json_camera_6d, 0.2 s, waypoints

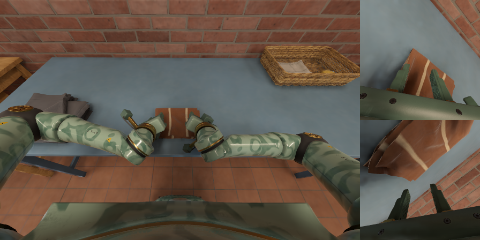R 72 -12 513, -7 -39 92, -88 -41 -24, 43. L -102 -9 512, 7 -39 92, 88 -41 -24, 44. Base. Head 0 56. Camera 500, 0 -56 -83
{"right": {"position": [0.072, -0.012, 0.513], "rotation": [-0.472, 0.824, 0.313, -0.879, -0.413, -0.238], "gripper": 0.043}, "left": {"position": [-0.102, -0.009, 0.512], "rotation": [-0.467, -0.825, -0.317, 0.882, -0.408, -0.237], "gripper": 0.044}, "base": [0.000, 0.000, 0.000], "head": [0.001, 0.978]}

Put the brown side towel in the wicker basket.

{"right": {"position": [0.073, -0.023, 0.514], "rotation": [-0.552, 0.806, 0.215, -0.832, -0.514, -0.209], "gripper": 0.047}, "left": {"position": [-0.103, -0.020, 0.511], "rotation": [-0.553, -0.805, -0.215, 0.831, -0.513, -0.215], "gripper": 0.047}, "base": [0.000, 0.000, 0.000], "head": [0.002, 0.977]}
